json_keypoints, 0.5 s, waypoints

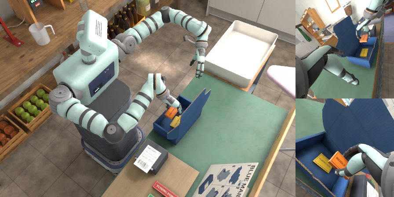R 503 90 132, 1 -1 -100, 100 4 1, 39, tips 13 10 105, 18 62 105, 3 62 105. L 473 328 194, -11 -35 -93, -77 62 -14, 81, tips 13 10 103, 18 -89 104, 4 -89 105. Base. Camera 842 -472 1175, -38 43 -82, 80 60 -6
{"right": {"points": [502.0, 91.5, 252.4, 473.2, 88.7, 132.3, 532.2, 91.2, 132.6], "thumb": [12.8, 10.5, 104.6], "index": [18.0, 62.1, 105.2], "middle": [3.1, 62.0, 105.3]}, "left": {"points": [486.5, 370.3, 305.8, 434.6, 359.3, 187.0, 512.3, 297.1, 201.4], "thumb": [12.5, 10.2, 103.3], "index": [18.0, -89.0, 104.3], "middle": [3.7, -89.3, 105.4]}, "base": [0.0, 0.0, 0.000]}

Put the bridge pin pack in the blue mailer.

{"right": {"points": [519.2, 111.9, 155.9, 498.9, 110.3, 35.6, 543.4, 112.6, 36.3], "thumb": [13.9, 32.0, 100.6], "index": [17.5, 48.5, 102.1], "middle": [3.3, 53.4, 103.1]}, "left": {"points": [487.0, 370.0, 305.3, 435.1, 358.9, 186.5, 512.8, 296.7, 200.9], "thumb": [12.5, 10.4, 103.7], "index": [17.9, -88.9, 104.4], "middle": [3.8, -89.5, 105.4]}, "base": [0.0, 0.1, 0.000]}
